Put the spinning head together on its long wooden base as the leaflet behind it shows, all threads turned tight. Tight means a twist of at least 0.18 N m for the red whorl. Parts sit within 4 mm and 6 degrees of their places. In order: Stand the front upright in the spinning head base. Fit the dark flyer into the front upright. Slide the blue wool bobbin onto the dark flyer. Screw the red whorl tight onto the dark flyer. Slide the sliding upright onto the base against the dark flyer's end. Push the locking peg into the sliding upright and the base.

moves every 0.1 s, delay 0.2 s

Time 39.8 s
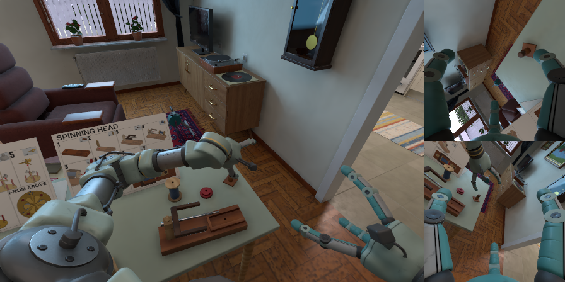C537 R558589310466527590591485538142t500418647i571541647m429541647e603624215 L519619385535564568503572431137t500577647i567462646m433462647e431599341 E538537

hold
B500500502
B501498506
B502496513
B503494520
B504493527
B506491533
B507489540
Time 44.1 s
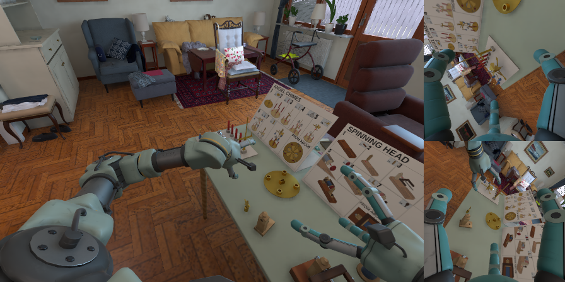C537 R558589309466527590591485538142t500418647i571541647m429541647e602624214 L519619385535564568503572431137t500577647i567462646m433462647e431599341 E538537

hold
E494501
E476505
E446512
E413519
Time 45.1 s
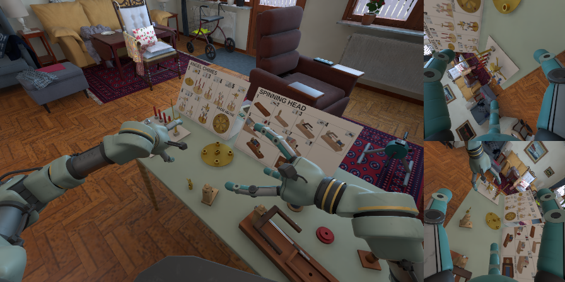C544 R507587330424527560558485580142t500418647i571541647m429541647e594622272 L434617374494564576539572442137t500577647i567462646m433462647e382596290 E506544

E387524
E419517
E454510
hold
hold
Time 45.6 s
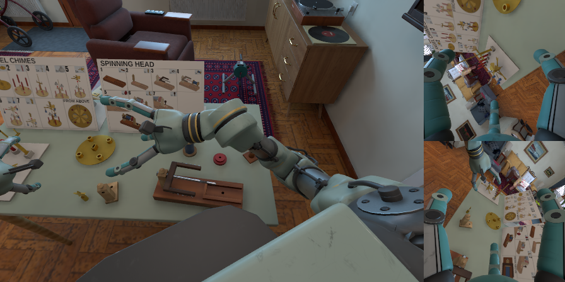C552 R445584317404527503499485599142t500418647i571541647m429541647e549619322 L360614310450564558565572476137t500577647i567462646m433462647e367593211 E470551

hold
hold
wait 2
R505508511503497493500t500506500i495497500m505497500
R510517524506493486500t500512500i490494500m510494500
R515528540509489478500i490494500m510494500
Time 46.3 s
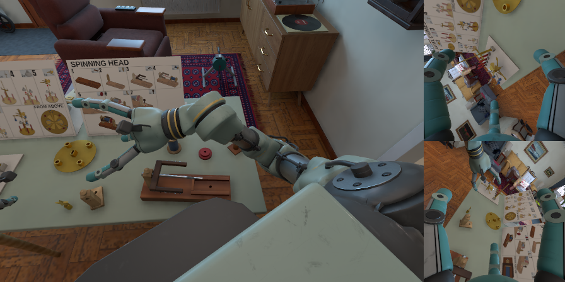C552 R441585316404529498494484599142t500419647i570540647m430540647e546618326 L357614304448564556566572479137t500577647i567462646m433462647e368593206 E468552

R518534548510487473500t500509499i491495499m509495499e522451537
R520537553511486470500t500506500i491495500m509495500e510451533
R520538552511486468500t500506500i490495500m510495500
R518537550512486468500t500506500i490494500m510494500
R516536547512486468500t500507500i490494500m510494500
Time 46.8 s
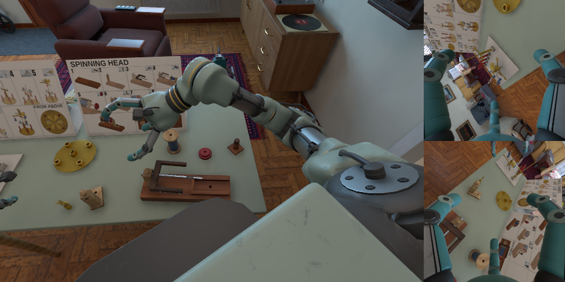C552 R449601336425565489467478592111t500434647i554531647m446531647e554598340 L357613304448564556566572479137t500577647i567462646m433462647e368593205 E468552

R515535545511486468500t500507500i490494500m510494500
R514534543511487468500t500508500i492495500m508495500
R513534543512487468500t500508500i496498500m504498500
R512534542512487468500t500509500i497498500m503498500e453482505
R511536537510489471500t500509500
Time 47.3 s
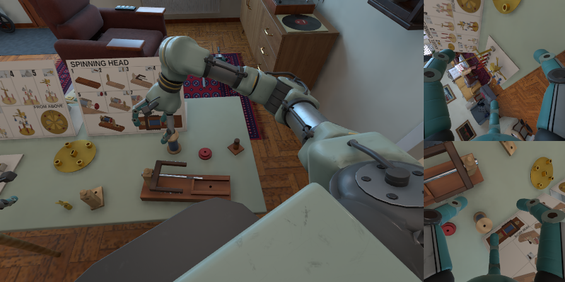C552 R457619357467594491439486578084t500445647i542524647m458524647e543583348 L357614304448564556566572479137t500577647i567462646m433462647e368593205 E468552

R509537529509491476500t500504500i490494499m510494499
R507535518506494485500t500502500i499500500m501500500
R504530508504497493500t500501500
R503519502
Rm498501500
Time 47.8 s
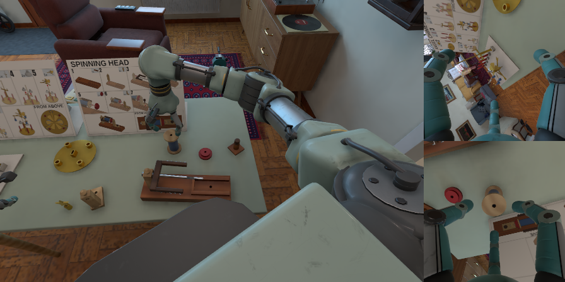C552 R462635369500600499427500569073t500453647i538522647m462522647e529582347 L357614303448564556566572479137t500577647i567462646m433462647e369593205 E468552

hold
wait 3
R501498499
R501497499
hold
hold
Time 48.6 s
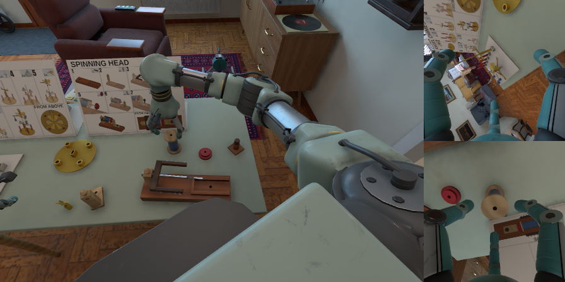C552 R462638369500600500427500569076t500454647i539523647m461523647e529584347 L357614303448564556566572479137t500577647i567462646m433462647e369593205 E468552

hold
R501504498
R500509498
R500515497
R500518498t500504500i496498500m504498500
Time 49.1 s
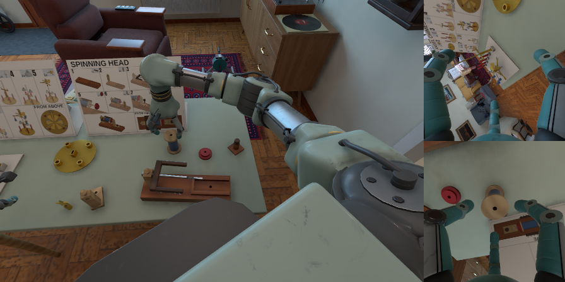C552 R461639369500600500427500569076t500454647i539523647m461523647e529584346 L357614303448564556566572479137t500577647i567462646m433462647e369593205 E468552

R500517499t500505500i496497500m504497500
R501514499t500505500i496497500m504497500
R501508499500500500500t500505500i496497500m504497500
Rt500505500i495497500m505497500
Rt500505500
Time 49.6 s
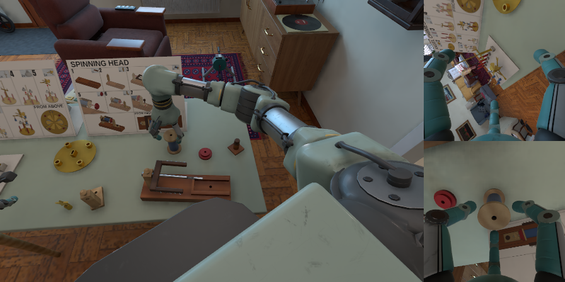C552 R461646369500600500427500569066t500459647i535520647m465520647e528589345 L357614303448564556566572479137t500577647i567462646m433462647e369593205 E468552

Rt500505500i495497500m505498500
Rt500505500i495497500m505497500
Rt500505500i495497500m505497500
Rt500505500i498499500m501500500
Rt500506498i493496497m507496497
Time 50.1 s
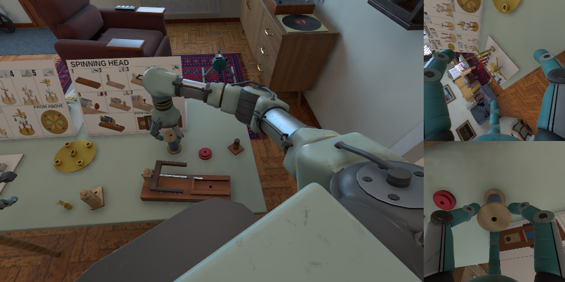C552 R461646369500600500427500569053t500466647i530517647m470517647e528589344 L357614303448564556566572479137t500577647i567462646m433462647e369593205 E468552

Rt500511496i485491494m515491494
R501498499t500515494i479487491m521487491
R501495499
R501490499i481488492
R501483500t500515495
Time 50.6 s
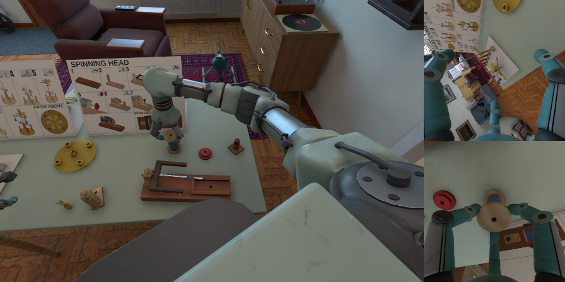C552 R461646369500600500427500569049t500467646i528516646m472516646e528589345 L357614303448564556566572479137t500577647i567462646m433462647e369593205 E468552

R501477500
R501473499
R501472499
R501476499e497489504
R501481499e497493502
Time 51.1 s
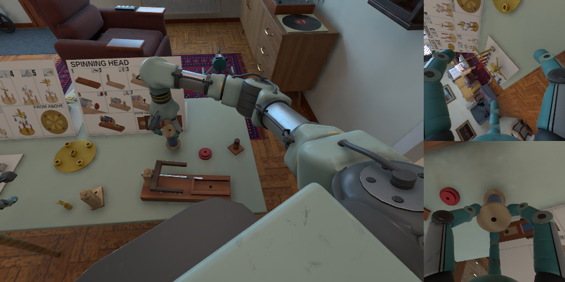C552 R461637369500600500427500569049t500467646i528516646m472516646e528583347 L357614303448564556566572479137t500577647i567462646m433462647e369593205 E468552

R502488499
hold
hold
hold
R501496503496505505500
